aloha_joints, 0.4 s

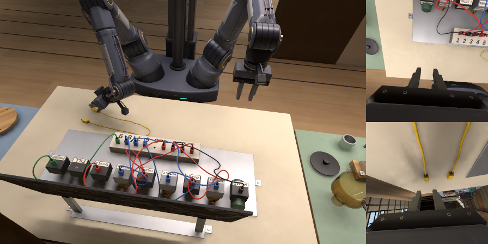R joints -16 37 -7 116 -59 79 -22, 358 -309 61, -20 -74 -64, 96 -27 0, 29. L joints -33 9 -37 88 -14 83 -3, 416 300 249, -1 -1 -100, 0 -100 1, 31. Torso joints 476. Base. Camera 1043 158 797, -65 -7 -75, -14 99 3
[-0.568, 0.164, -0.650, 1.539, -0.241, 1.457, -0.052, 0.28, -0.279, 0.643, -0.128, 2.017, -1.025, 1.379, -0.384, 0.26, 0.476, 0.000, 0.000, 0.000]

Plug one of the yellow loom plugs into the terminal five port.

[-0.568, 0.164, -0.650, 1.540, -0.241, 1.457, -0.052, 0.28, -0.250, 0.749, -0.143, 2.008, -1.053, 1.305, -0.311, 0.26, 0.476, 0.000, 0.000, 0.000]
